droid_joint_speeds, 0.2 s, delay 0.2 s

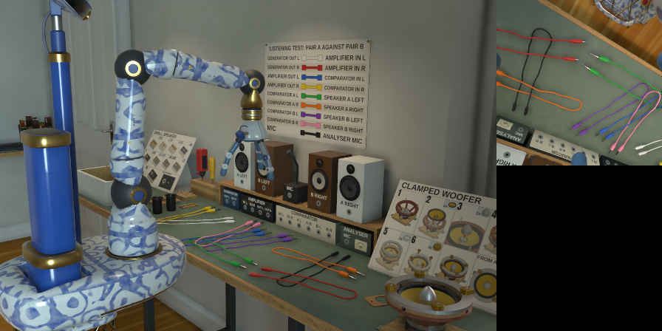R joints 5 -3 -21 107 -1 76 -116, 364 -157 330, 0 0 -100, 0 100 0, 142, tips 0 -82 147, 71 41 147, -71 41 147. Torso joints 525. Base. Camera -566 -1280 642, 62 76 -20, 78 -63 0

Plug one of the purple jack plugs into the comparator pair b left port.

[0.00, -0.01, 0.01, 0.01, -0.01, 0.00, 0.01, 0.00, 0.000, 0.000, 0.000, 0.000, 0.000, 0.000, 0.000, 0.000, 0.000, 0.000, 0.010, -0.031, 0.02]
